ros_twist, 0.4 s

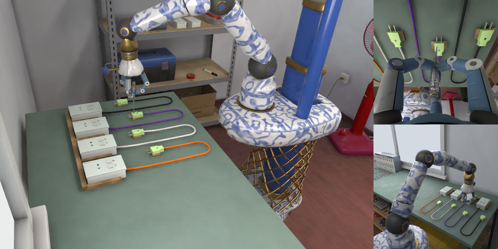R 552 -112 103, -5 3 -100, -53 -85 0, 8, tips 0 -11 132, 8 6 131, -11 7 131. Base. Camera 831 964 686, -36 -76 -54, -92 40 5

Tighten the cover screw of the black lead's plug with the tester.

twist: {linear: {x: -0.009, y: -0.004, z: -0.002}, angular: {x: 0.00, y: 0.02, z: 0.17}}
gripper: {position: 0.000}
thumb: {thumb_x: 0.000, thumb_y: 0.000, thumb_z: 0.000}
index: {index_x: 0.000, index_y: 0.000, index_z: 0.000}
middle: {middle_x: 0.000, middle_y: 0.000, middle_z: 0.000}
cmd_vel: {linear: {x: 0.000, y: 0.000}, angular: {z: 0.000}}
